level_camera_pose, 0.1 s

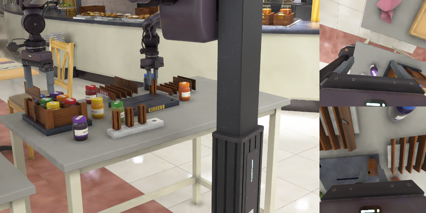R -46 500 2048, 0 100 -1, 79 0 61, 25. L -405 342 1366, 0 100 0, -76 0 65, 110. Base. Camera 586, -1 29 96, 100 2 0
R489625762500600499579500561025 L399585592500600500424500565110 B500500500

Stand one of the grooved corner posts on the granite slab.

R488626762500600499579501562038
